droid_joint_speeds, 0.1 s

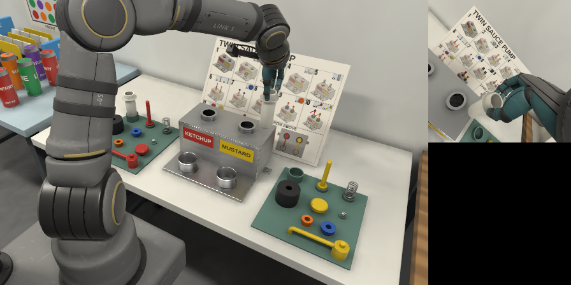R joints -29 22 -55 95 45 43 -45, 551 -104 242, 0 0 -100, 100 0 0, 27, tips 13 18 104, 20 58 105, 5 57 105. Torso joints 535. Base. Camera -136 -322 616, 70 38 -60, 49 -87 2

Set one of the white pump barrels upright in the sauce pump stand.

[-0.35, -0.05, -0.06, 0.16, -0.15, -0.19, 0.27, 0.85, 0.000, 0.000, 0.000, 0.000, 0.000, 0.000, 0.000, 0.000, 0.000, -0.003, 0.000, 0.000, 0.00]
